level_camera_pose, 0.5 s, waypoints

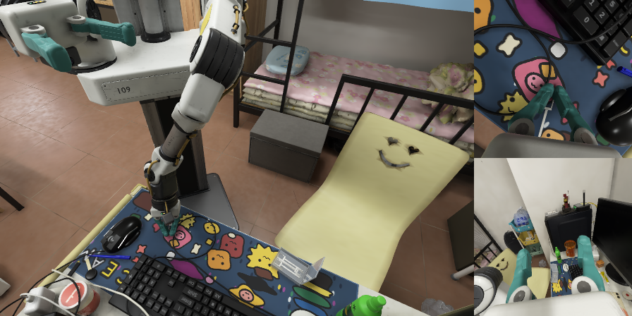R -153 99 266, 88 7 -46, -46 -4 -89, 72. L -186 638 319, 3 90 -43, -99 -1 -10, 0. Camera 655, 1 72 69, 100 -2 0
R462525317588507454454496411072 L453660330503590457401499490000

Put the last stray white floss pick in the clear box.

L453661337500590457400500498000
